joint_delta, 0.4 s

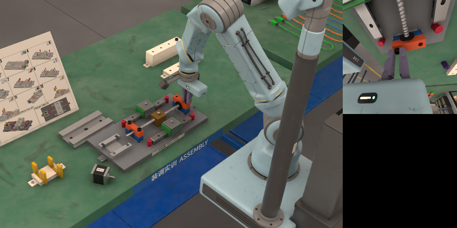R joints -39 30 -44 131 29 39 48, 431 27 81, 0 1 -100, 100 -5 0, 10. Torso joints 526. Base. Camera -554 1141 1217, 53 -56 -63, -70 -71 4

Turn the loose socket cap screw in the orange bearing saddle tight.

R421555380501585566771510 B500500500
